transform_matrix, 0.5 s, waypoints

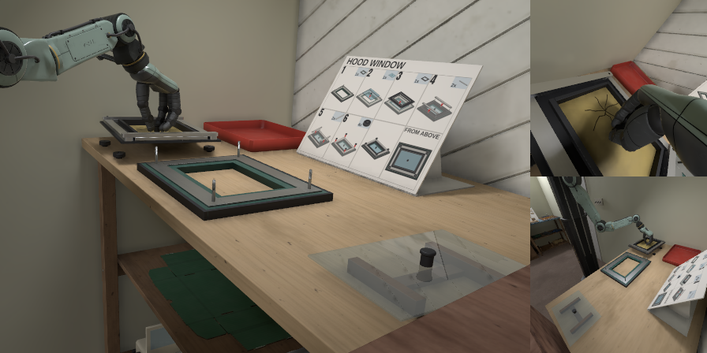R 582 375 66, 0 0 -100, 94 34 -1, 6, tips 21 44 149, 27 69 150, 6 68 150, -16 63 145. Base. Camera 216 -880 283, 47 84 -26, 88 -48 5
matrix: -0.338 0.941 -0.005 0.582 0.941 0.338 -0.003 0.375 -0.001 -0.005 -1.000 0.066; gripper: 0.006; thumb: 0.021 0.044 0.149; index: 0.027 0.069 0.150; middle: 0.006 0.068 0.150; ring: -0.016 0.063 0.145
base: 0.000 0.000 0.000

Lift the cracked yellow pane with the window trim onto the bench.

matrix: -0.337 0.941 0.000 0.582 0.941 0.337 0.001 0.374 0.001 0.000 -1.000 0.064; gripper: 0.000; thumb: 0.022 0.062 0.142; index: 0.026 0.056 0.145; middle: 0.006 0.061 0.146
